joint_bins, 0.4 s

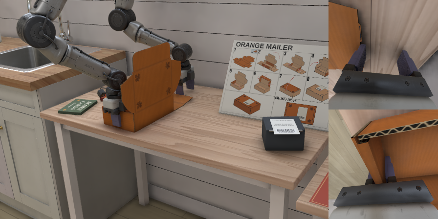R joints -35 30 -37 100 -1 -55 71, 36 -221 805, 0 0 -100, 40 92 0, 12. L joints -23 0 -11 92 -8 -69 -12, 214 180 802, 2 5 -100, 41 91 6, 73. Torso joints 618. Base. Camera 572 -1533 1395, -24 90 -36, 97 24 -6

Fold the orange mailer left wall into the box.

128 128 128 128 128 128 128 32 129 128 128 125 128 130 128 200 128 128 128 128
